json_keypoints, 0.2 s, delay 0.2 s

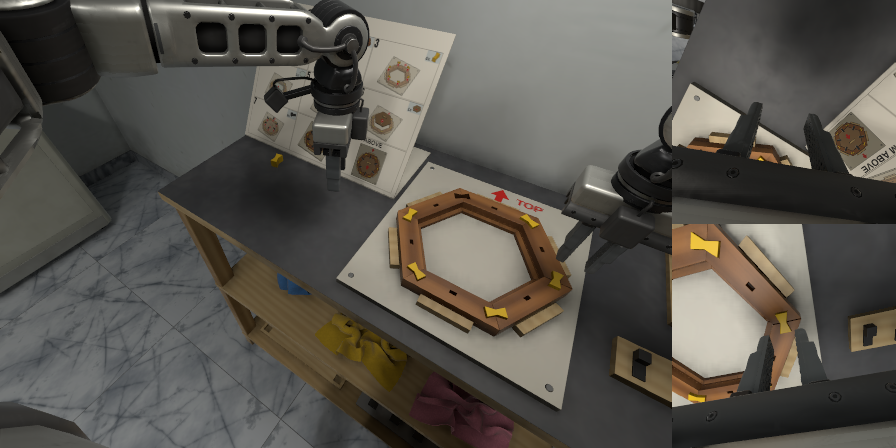R 441 -240 96, 1 0 -100, -34 -94 0, 24. L 518 120 110, 0 0 -100, 100 8 0, 46. Base. Camera 116 19 444, 65 16 -75, 25 -97 0
{"right": {"points": [440.0, -239.9, 215.9, 448.4, -219.1, 95.9, 433.2, -260.9, 95.9]}, "left": {"points": [517.6, 120.3, 229.8, 550.3, 123.0, 109.7, 484.7, 117.7, 109.8]}, "base": [0.0, 0.0, 0.000]}

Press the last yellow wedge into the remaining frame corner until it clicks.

{"right": {"points": [440.0, -239.8, 215.4, 448.4, -219.1, 95.5, 433.2, -260.9, 95.4]}, "left": {"points": [518.3, 119.3, 229.6, 551.0, 121.7, 109.6, 485.4, 116.6, 109.7]}, "base": [0.0, 0.0, -0.088]}
